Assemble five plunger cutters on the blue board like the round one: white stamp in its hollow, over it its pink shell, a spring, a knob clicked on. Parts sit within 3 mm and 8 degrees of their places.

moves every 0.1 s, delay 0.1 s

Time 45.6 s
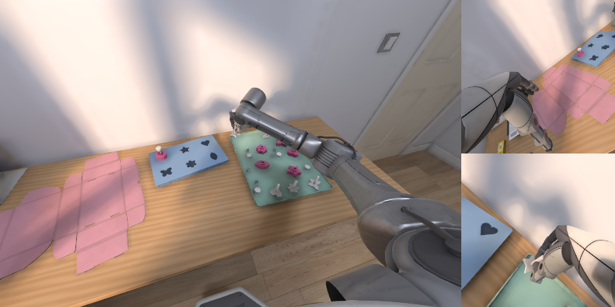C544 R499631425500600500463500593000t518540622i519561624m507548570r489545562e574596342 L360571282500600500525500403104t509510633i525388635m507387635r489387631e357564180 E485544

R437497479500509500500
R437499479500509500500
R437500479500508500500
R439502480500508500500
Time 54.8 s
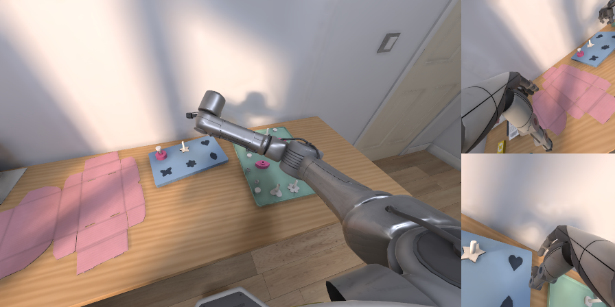C544 R486626420499600504488496599013t516530622i518572623m507547580r489544571e561598343 L361571282500600500525500403104t509510633i525388635m507387635r489387631e357564180 E485544

R566499517499503500500e543497497
R565499518499503500500e540496496
R565500518499503499500e537494495
R565499518499503500500e535494494
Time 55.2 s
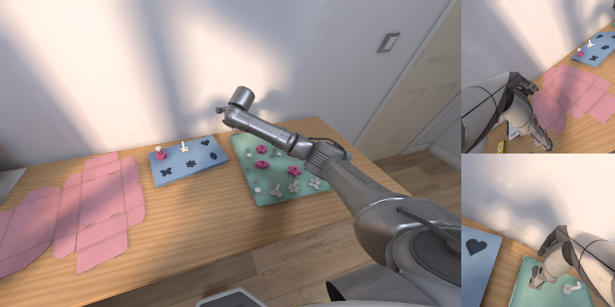C544 R516627428500600502493498600013t516530622i518572623m507547580r489544571e579596341 L360571282500600500525500403104t509510633i525388635m507387635r489387631e357564180 E485544

R565500517499504500500e533493493
R565502517499504500500
R560505516499503500500
R553508514499502500500
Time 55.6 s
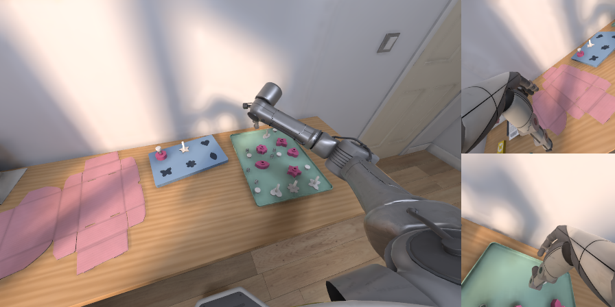C544 R539628434499600500497499600013t516530622i518572623m507547580r489544571e592594338 L360571282500600500525500403104t509510633i525388635m507387635r489387631e357564180 E485544

R543511511500502499500
R531514508500502499500
R518515504
R507513501
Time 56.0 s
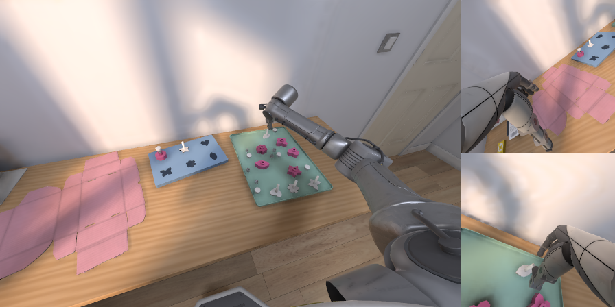C544 R552633438500600500499500600013t516530622i518572623m507547580r489544571e596594336 L360571282500600500525500403104t509510633i525388635m507387635r489387631e357564180 E485544

R502507499
hold
hold
hold
hold
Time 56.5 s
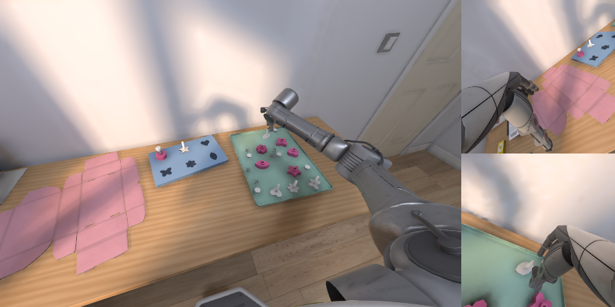C544 R553635438500600500499500600013t516530622i518572623m507547580r489544571e596595335 L360571282500600500525500403104t509510633i525388635m507387635r489387631e357564180 E485544

hold
hold
R500499500
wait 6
R500509499t500503500i500497500
R500518499t500504500i500496500
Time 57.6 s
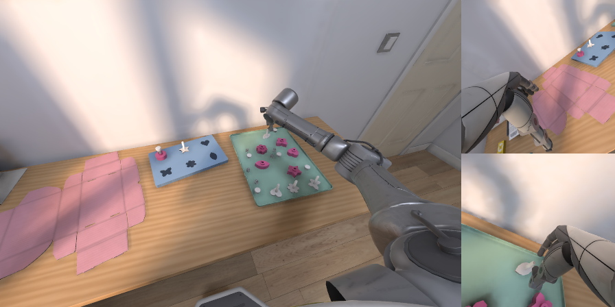C544 R553636438500600500499500600013t516530622i518572623m507547580r489544571e596595335 L360571282500600500525500403104t509510633i525388635m507387635r489387631e357564180 E485544

R500521499t501504500i501496500
R501517499t501504500i501495500
R500512499t501504500
R500507499t501504500i500496500
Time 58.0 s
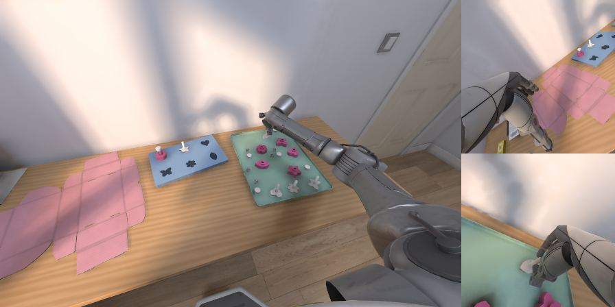C544 R552644438500600500499500600005t517535622i519566623m507547580r489544571e594599334 L360571282500600500525500403104t509510633i525388635m507387635r489387631e357564180 E485544

Rt501504500i500496500
R501500499t500504500i500495500
Rt501504500i501495500
Rt500501500i500498499
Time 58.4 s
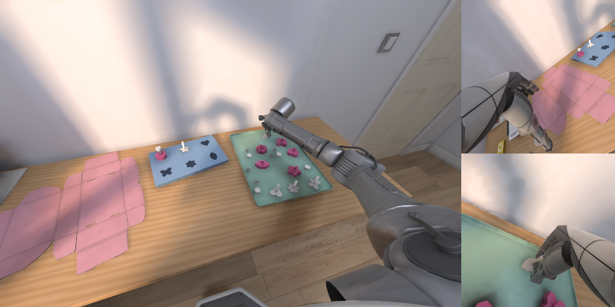C544 R552645438500600500499500600000t518539622i519562624m507547580r489544571e594599334 L360571282500600500525500403104t509510633i525388635m507387635r489387631e357564180 E485544

Rt500504498i501496497m500500497r500500498
Rt500504498r500500497
Rt501505498i501495498m500500496r500500497
Rt500505499m500500497r500500497
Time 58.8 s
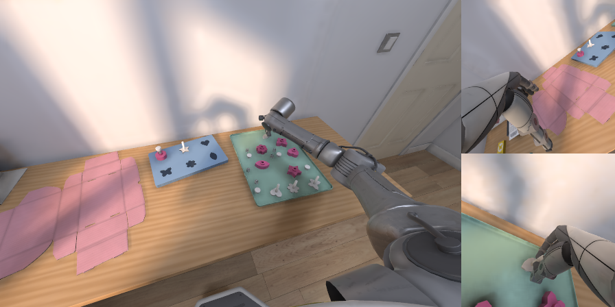C544 R552645438500600500499500600000t518540622i519562623m507547577r489544568e594599334 L360571282500600500525500403104t509510633i525388635m507387635r489387631e357564180 E485544

R500497499t500505499m500500497r500500497
R498487498500497501500t500505499m500500497r500500497
R494477495500492501500e509487503
R484471489500486500500m500500497r500501497
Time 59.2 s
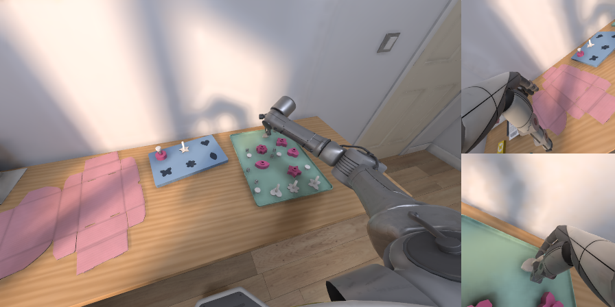C544 R551641438499600500494500600000t518540622i519562624m507547573r489544565e596597334 L360571282500600500525500403104t509510633i525388635m507387635r489387631e357564180 E485544

R471472482500481500500
R458477475500476500500
R450483470500473500500m500501498r500501499
R445489467499471501500
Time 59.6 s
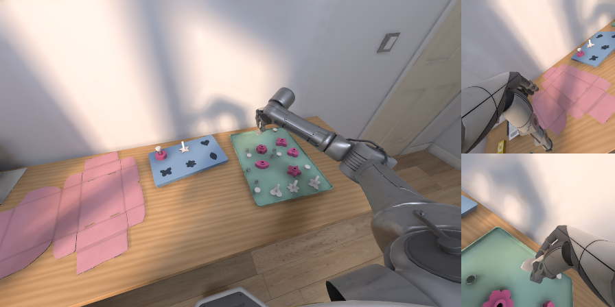C544 R535631428500600501463500593000t518540622i519562624m507547570r489545562e598593335 L360571282500600500525500403104t509510633i525388635m507387635r489387631e357564180 E485544

R443494466499471501500
R443497466499471501500
R443499465499470501500
R443500466500470501500
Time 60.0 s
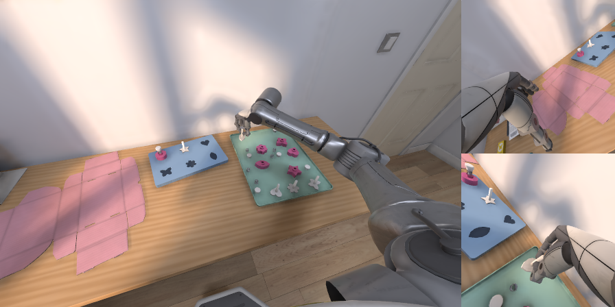C544 R511630415500600500428500570000t518540622i519562624m507548569r489546562e593593338 L360571282500600500525500403104t509510633i525388635m507387635r489387631e357564180 E485544

R444503466500471501500
R448505468499474501500
R454507472499476500500
R464510478500480501500
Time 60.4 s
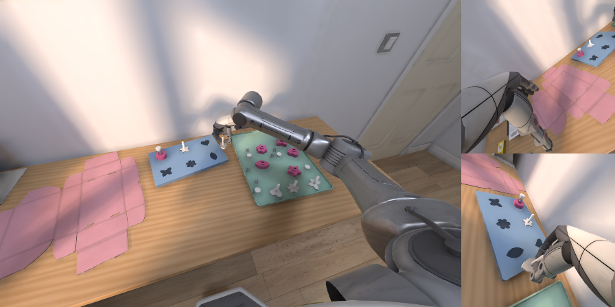C544 R490632402500600500407500538000t518540622i519562624m507548569r489546562e582593342 L360571282500600500525500403104t509510633i525388635m507387635r489387631e357564180 E485544

R475514484500485501500
R487514491500491501500
R496512496
R501507499
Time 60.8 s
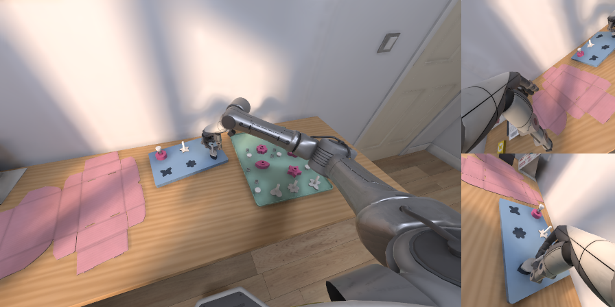C544 R482638398500600500403500524000t518540622i519562624m507548569r489546562e577596342 L360571282500600500525500403104t509510633i525388635m507387635r489387631e357564180 E485544

hold
hold
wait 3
R502500500
hold
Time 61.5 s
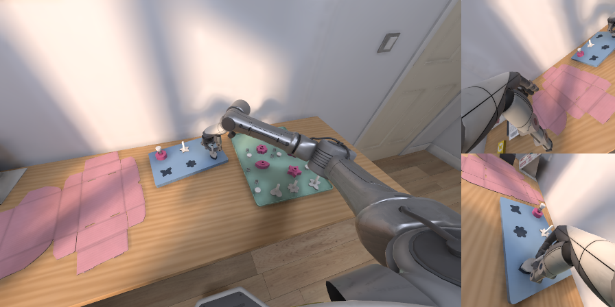C544 R483639398499600500403499524000t518540622i519562624m507548569r489546562e577596342 L360571282500600500525500403104t509510633i525388635m507387635r489387631e357564180 E485544

R502499499
hold
hold
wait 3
R501502500500501502500
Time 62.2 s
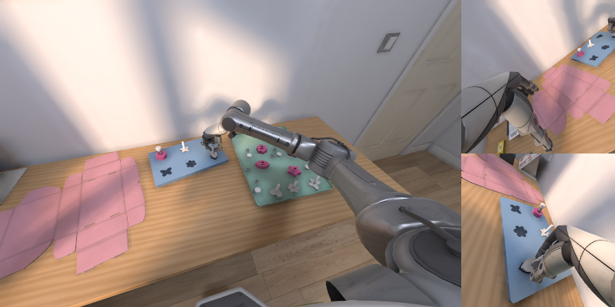C544 R483638398499600500403499524000t518540622i519562624m507548569r489546562e578596342 L360571282500600500525500403104t509510633i525388635m507387635r489387631e357564180 E485544

R502505500500501504500
R502506500500501504500
R501504500
R501503499
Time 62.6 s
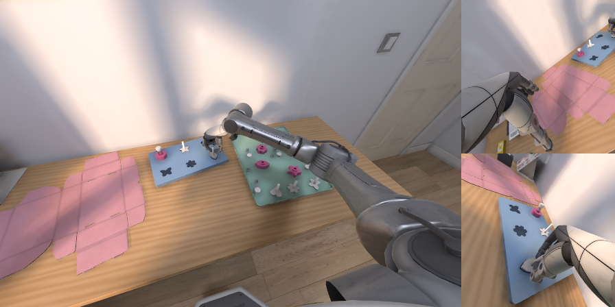C544 R483641398495600500403495525000t518540622i519562624m507548569r489546562e579598340 L360571282500600500525500403104t509510633i525388635m507387635r489387631e357564180 E485544

R501503499
R501502499
R501501499
hold
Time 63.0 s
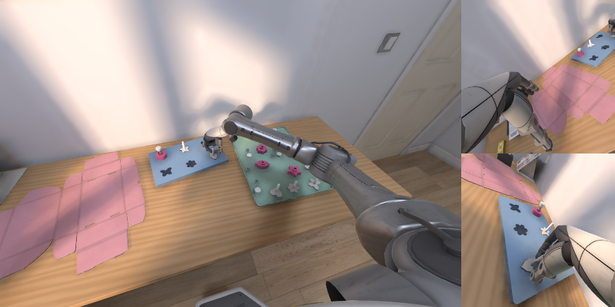C544 R483642398495600500403495525000t518540622i519562624m507548569r489546562e579599340 L360571282500600500525500403104t509510633i525388635m507387635r489387631e357564180 E485544

hold
hold
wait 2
R501500500t500502499i500498499
Rt500500501i500499500
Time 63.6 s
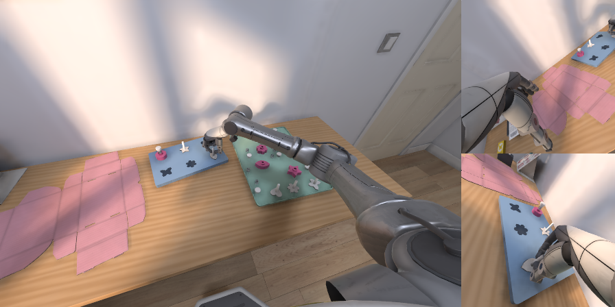C544 R483642398495600500403495525000t518540622i519562624m507548569r489546562e579599340 L360571282500600500525500403104t509510633i525388635m507387635r489387631e357564180 E485544

Rt500499500i500501500
Rt500499500
R501499499i500501500
R501498499t500499500i500501500
R501496499t499495500i499505500m500500501
R501493499t499492500i499508500m500499505r500499504e500494503
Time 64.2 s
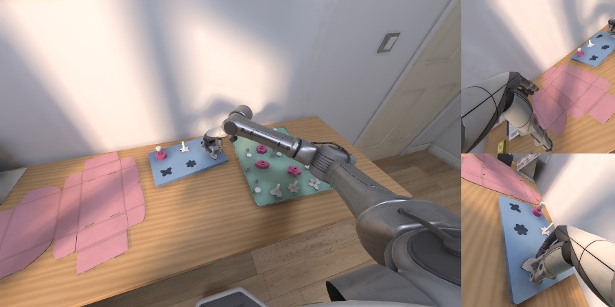C544 R483642398495600500403495525002t518538622i519564624m507548569r489546562e579599340 L360571282500600500525500403104t509510633i525388635m507387635r489387631e357564180 E485544

R502484499t499493500m500499508r500499506
R504474498m500499508r500499506
R515468492t500498500r500499505
R528469485m500500503
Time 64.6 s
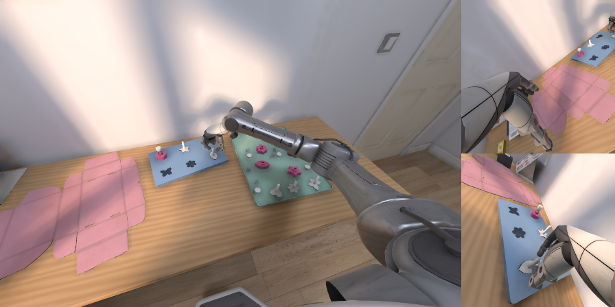C544 R484635397495600500403495525012t516530622i518572624m507547578r489544568e582594341 L360571282500600500525500403104t509510633i525388635m507387635r489387631e357564180 E485544

R544478478499500499500r500499502
R555487472
R561495469499500499500
R562499468
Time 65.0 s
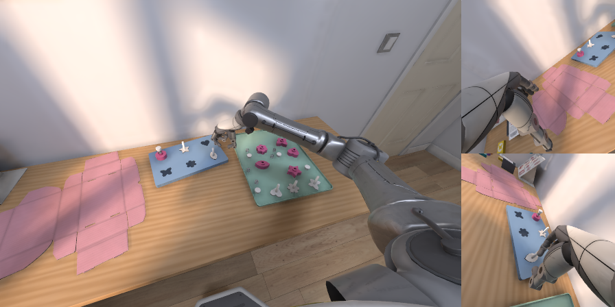C544 R502626388496600500403496525013t516530622i518572624m507547580r489543571e603591333 L360571282500600500525500403104t509510633i525388635m507387635r489387631e357564180 E485544

R561500468499500499500
R561500468
R561500468499500498500
R562501468
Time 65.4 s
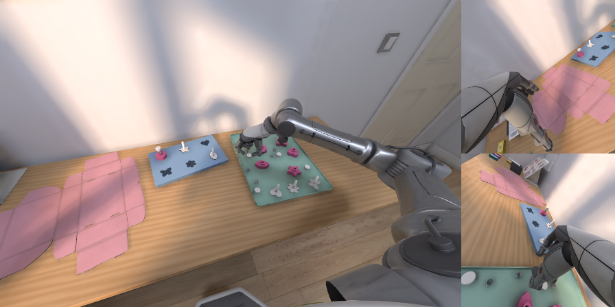C544 R527626375497600501403497526013t516530622i518572624m507547580r489543571e626585317 L360571282500600500525500403104t509510633i525388635m507387635r489387631e357564180 E485544

R561501468
R560501468499499499500
R556504471
R550508474499500499500
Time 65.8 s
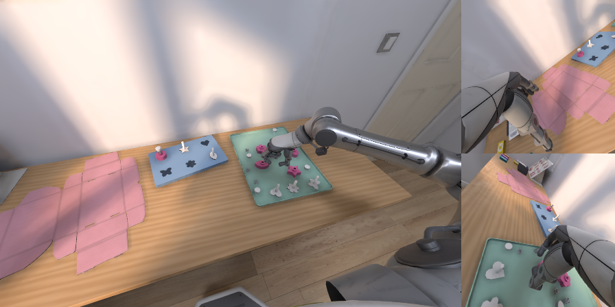C544 R551627362498600501403498525013t516530622i518572624m507547580r489543571e643570297 L360571282500600500525500403104t509510633i525388635m507387635r489387631e357564181 E485544

R539513480
R527517485499500499500
R515517492
R506514497
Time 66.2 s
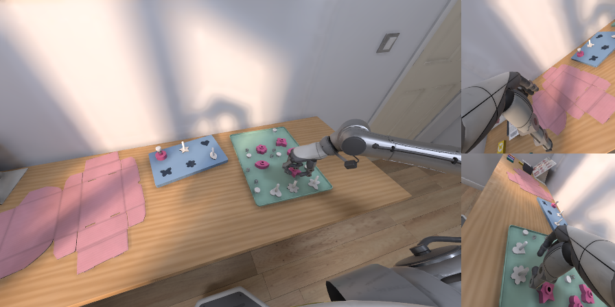C544 R565633355499600500403499526013t516530622i518572624m507547580r489543571e648562288 L360571282500600500525500403104t509510633i525388635m507387635r489387631e357564181 E485544

R502508499
R501503499500500499500
hold
hold
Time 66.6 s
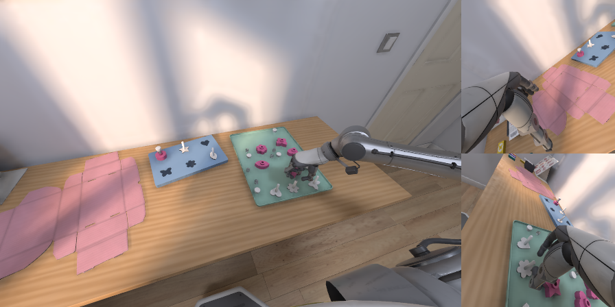C544 R566636355500600500403500525013t516530622i518572624m507547580r489543571e648563288 L360571282500600500525500403104t509510633i525388635m507387635r489387631e357564181 E485544

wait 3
R500499499
hold
hold
R500499500
hold
hold
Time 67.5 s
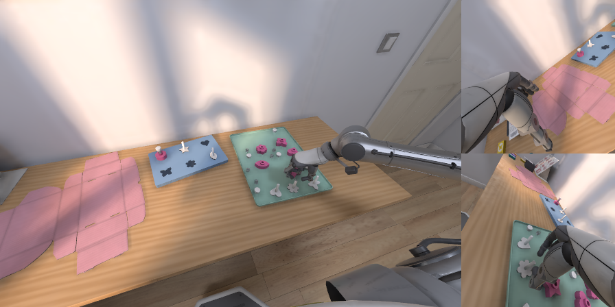C544 R566636355500600500403500525013t516530622i518572624m507547580r489543571e648563288 L360571282500600500525500403104t509510633i525388635m507387635r489387631e357564181 E485544

hold
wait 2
R500509499t500504500i500496500
R500518499t501505500i500494500
R500520500t501505500
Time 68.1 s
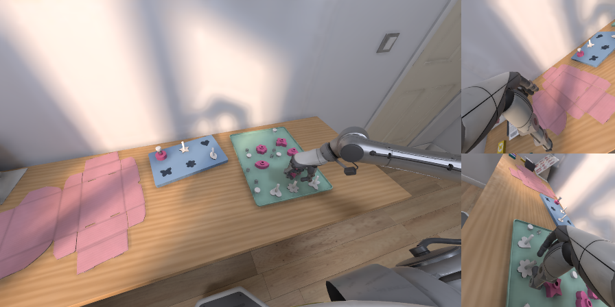C544 R566641355500600500403500526007t517533622i518567624m507547580r489543571e648567288 L360571282500600500525500403104t509510633i525388635m507387635r489387631e357564181 E485544

R500517499t501505500i501494500
R500512499t501505500i501494500
R500507499t501505500i501494500
Rt501505500i501494500
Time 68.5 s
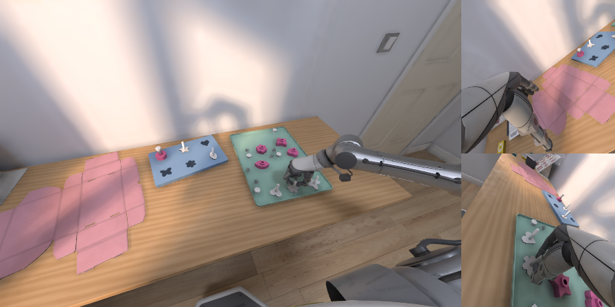C544 R566645355500600500403500526000t518538622i519562625m507547580r489543571e647571288 L360571282500600500525500403104t509510633i525388635m507387635r489387631e357564181 E485544

R500500499t500501500i500498499
Rt500504498i500496497m500500498r500501498
Rt501505498i501495497m500500496r500500497
Rt501506498i501494497r500500497
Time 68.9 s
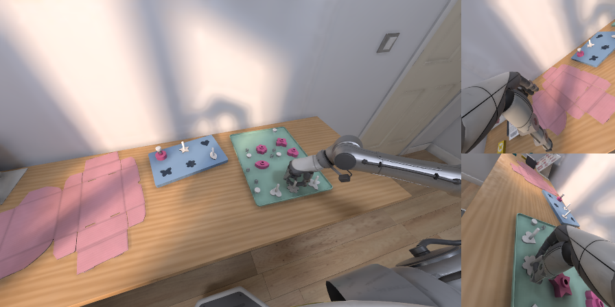C544 R566645355500600500403500526000t518539622i519561624m507547577r489543569e647571288 L360571282500600500525500403104t509510633i525388635m507387635r489387631e357564181 E485544

Rm500500497r500500497
R500498499m500500497r500500497
R500488500m500500497r500500497
R498475500t500505499m500500497r500501497
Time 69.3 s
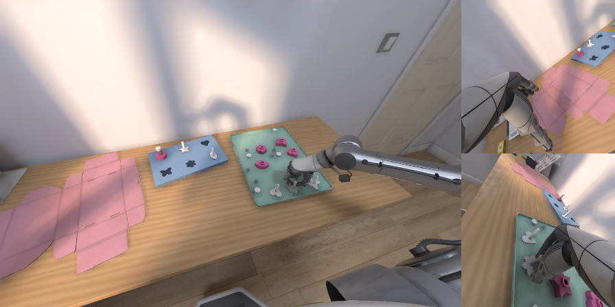C544 R566644355500600500403500526000t518539622i519561624m507547574r490543565e647570288 L360571282500600500525500403104t509510633i525388635m507387635r489387631e357564181 E485544

R491464502m500500497
R481460504
R465469510m500501498r500501498
R450481514
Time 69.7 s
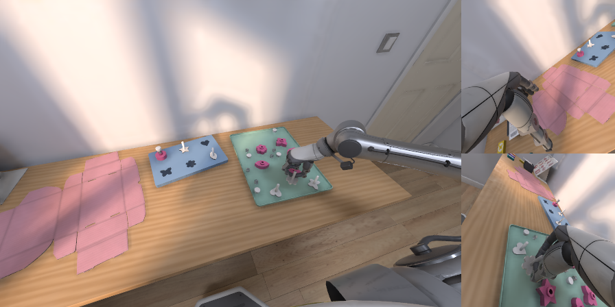C544 R558629358500600500403500526000t518539622i519561624m507547570r489545563e645567294 L360571282500600500525500403104t509510633i525388635m507387635r489387631e357564181 E485544

R440492517
R437496518500499501500
R437499517
R437499516
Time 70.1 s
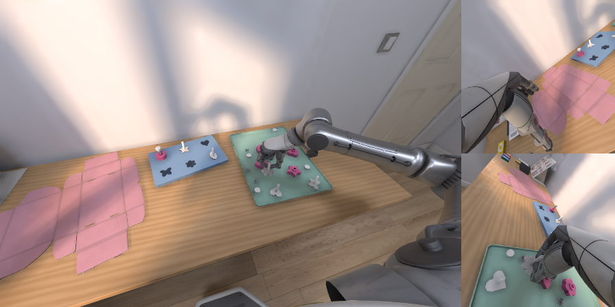C544 R532627365500600499403500525000t518539622i519561624m507548570r489545562e630584313 L360571282500600500525500403104t509510633i525388635m507387635r489387631e357564181 E485544

R437499516
R437499517
R437500517
R438500517
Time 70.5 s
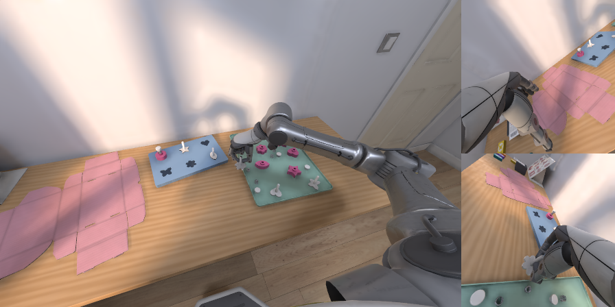C544 R506627372500600499403500524000t518539622i519561624m507548570r489545562e608593330 L360571282500600500525500403104t509510633i525388635m507387635r489387631e357564181 E485544

R438499517501499501500
R438499517
R438500517
R440501517t500506498i501495498
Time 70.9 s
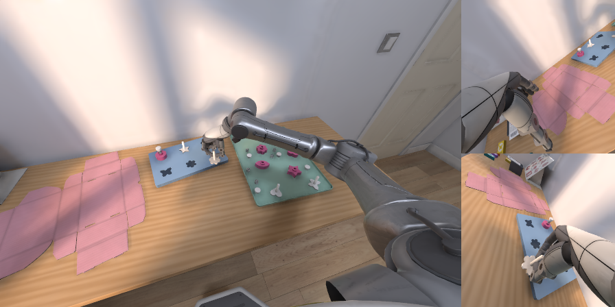C544 R480627380500600499403500523000t518539622i519561624m507548570r489545562e583595341 L360571282500600500525500403104t509510633i525388635m507387635r489387631e357564180 E485544

R445505516
R453510514
R468519509
R483524505
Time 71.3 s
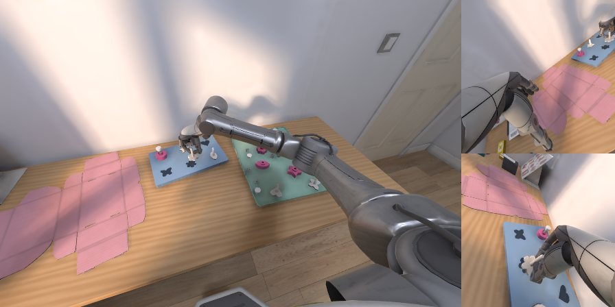C544 R459631385500600499403501523000t518539622i519561624m507548570r489545562e563595345 L361571282500600500525500403104t509510633i525388635m507387635r489387631e358564180 E485544

R495523502501500501500
R501516501
R502509500
hold
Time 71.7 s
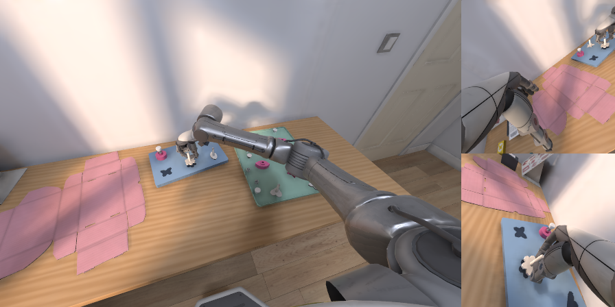C544 R458638386500600500403500523000t518539622i519561624m507548570r489545562e560598343 L361571282500600500525500403104t509510633i525388635m507387635r489387631e357564180 E485544

hold
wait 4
R502499499
hold
hold
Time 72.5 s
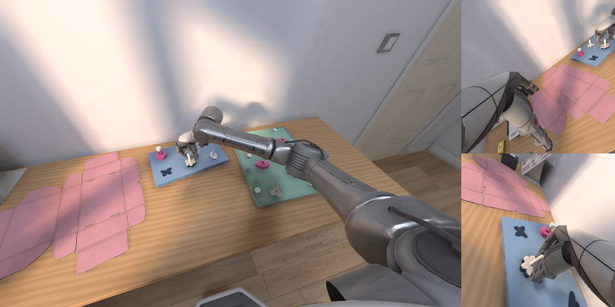C544 R458639386500600500403500523000t518539622i519561624m507548570r489545562e561599343 L361571282500600500525500403104t509510633i525388635m507387635r489387631e357564180 E485544

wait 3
Rt500505498
hold
hold
R502501500501498501500
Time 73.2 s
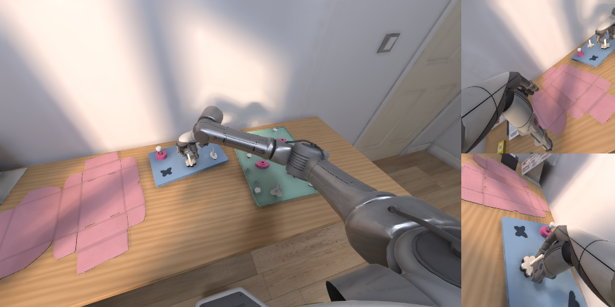C544 R458639386500600500403500523000t518540622i519561624m507548570r489545562e561599343 L361571282500600500525500403104t509510633i525388635m507387635r489387631e357564180 E485544

R502504501501496501500
R502506500501497501500
R501504499
R501503499t500505499
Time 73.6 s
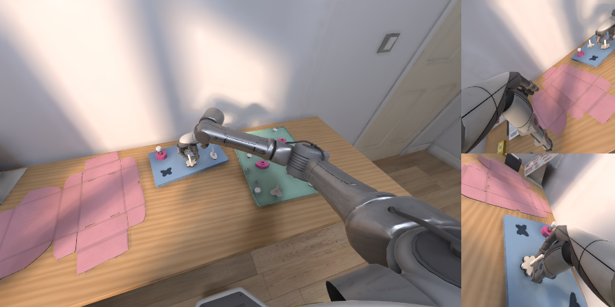C544 R458641386498600501402498520000t518540622i519561624m507548570r489545562e561600342 L361571282500600500525500403104t509510633i525388635m507387635r489387631e357564180 E485544

R501502500t500505499
R501502499t500505498
R501502499t500505498
Rt500505498
